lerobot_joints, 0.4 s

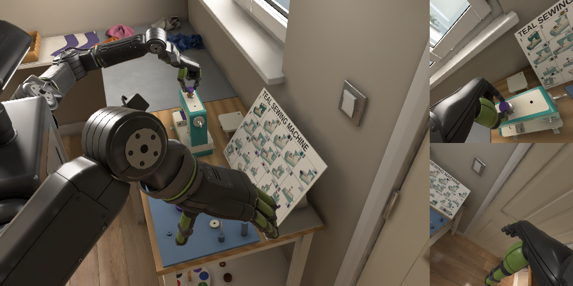R joints 8 117 32 111 -67 82 -146, 359 -334 511, 0 0 -100, 100 0 0, 96, tips 15 -12 123, 21 106 124, 4 106 125, -13 107 122, -28 104 102. L joints 46 74 -33 98 63 -74 29, 501 471 246, -1 1 -100, -98 -22 1, 9, tips 15 -29 124, 16 -63 125, 7 -43 67, -10 -40 60, -21 -40 54. Torso joints 425. Base. Camera 261 -632 930, 22 73 -64, 96 -30 -1
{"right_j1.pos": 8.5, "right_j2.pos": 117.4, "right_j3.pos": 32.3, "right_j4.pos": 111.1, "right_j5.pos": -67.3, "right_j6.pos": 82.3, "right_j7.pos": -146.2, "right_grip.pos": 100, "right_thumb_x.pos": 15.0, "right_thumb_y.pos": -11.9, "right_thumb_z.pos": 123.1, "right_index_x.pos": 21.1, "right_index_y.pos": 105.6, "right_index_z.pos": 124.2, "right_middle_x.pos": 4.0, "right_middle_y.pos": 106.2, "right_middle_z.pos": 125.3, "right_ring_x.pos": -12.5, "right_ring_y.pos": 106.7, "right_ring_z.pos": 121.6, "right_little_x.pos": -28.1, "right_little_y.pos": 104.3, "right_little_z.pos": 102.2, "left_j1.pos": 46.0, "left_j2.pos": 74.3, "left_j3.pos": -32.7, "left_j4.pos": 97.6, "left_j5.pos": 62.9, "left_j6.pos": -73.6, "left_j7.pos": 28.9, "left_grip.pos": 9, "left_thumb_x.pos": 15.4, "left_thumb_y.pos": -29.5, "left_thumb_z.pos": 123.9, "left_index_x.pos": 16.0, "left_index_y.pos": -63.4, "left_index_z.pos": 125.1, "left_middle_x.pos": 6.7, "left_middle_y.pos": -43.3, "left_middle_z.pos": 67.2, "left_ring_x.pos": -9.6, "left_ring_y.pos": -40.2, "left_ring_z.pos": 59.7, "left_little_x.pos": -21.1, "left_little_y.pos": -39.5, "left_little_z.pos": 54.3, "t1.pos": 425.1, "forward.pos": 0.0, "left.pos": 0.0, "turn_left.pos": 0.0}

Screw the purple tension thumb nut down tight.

{"right_j1.pos": 8.5, "right_j2.pos": 117.3, "right_j3.pos": 32.2, "right_j4.pos": 111.2, "right_j5.pos": -67.4, "right_j6.pos": 82.3, "right_j7.pos": -146.2, "right_grip.pos": 100, "right_thumb_x.pos": 14.9, "right_thumb_y.pos": -11.9, "right_thumb_z.pos": 123.1, "right_index_x.pos": 21.1, "right_index_y.pos": 105.6, "right_index_z.pos": 124.3, "right_middle_x.pos": 3.9, "right_middle_y.pos": 106.2, "right_middle_z.pos": 125.3, "right_ring_x.pos": -12.6, "right_ring_y.pos": 106.7, "right_ring_z.pos": 121.6, "right_little_x.pos": -28.2, "right_little_y.pos": 104.3, "right_little_z.pos": 102.2, "left_j1.pos": 48.9, "left_j2.pos": 70.5, "left_j3.pos": -29.9, "left_j4.pos": 79.8, "left_j5.pos": 91.7, "left_j6.pos": -75.7, "left_j7.pos": -30.8, "left_grip.pos": 0, "left_thumb_x.pos": 17.0, "left_thumb_y.pos": -47.7, "left_thumb_z.pos": 118.2, "left_index_x.pos": 18.1, "left_index_y.pos": -46.0, "left_index_z.pos": 119.3, "left_middle_x.pos": 6.7, "left_middle_y.pos": -43.3, "left_middle_z.pos": 64.2, "left_ring_x.pos": -9.6, "left_ring_y.pos": -41.2, "left_ring_z.pos": 56.7, "left_little_x.pos": -21.1, "left_little_y.pos": -40.5, "left_little_z.pos": 52.3, "t1.pos": 425.7, "forward.pos": 0.0, "left.pos": 0.0, "turn_left.pos": 0.0}
